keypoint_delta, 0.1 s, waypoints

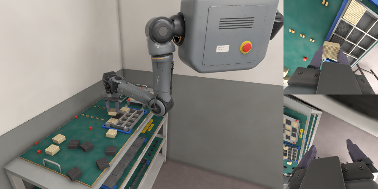R 389 257 1376, 0 100 0, 98 0 18, 94. L -195 563 1023, -1 100 0, 99 1 -14, 46. Base. Camera 656, -1 41 91, 100 3 0

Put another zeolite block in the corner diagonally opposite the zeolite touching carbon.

R500501500 L590500540493500491507500509 B500500501
